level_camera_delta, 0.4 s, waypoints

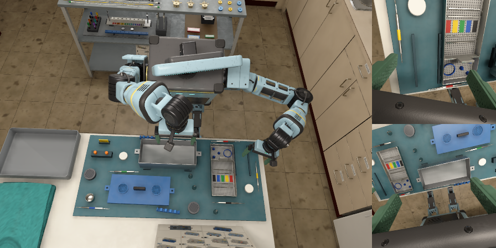R 9 842 393, 0 100 0, -100 0 2, 110. L 403 1168 461, -23 97 -6, -95 -21 24, 110. Base. Camera 1358, 5 88 48, 100 -5 0

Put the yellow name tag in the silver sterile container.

R500500500 L387517536500552482500 B500500500
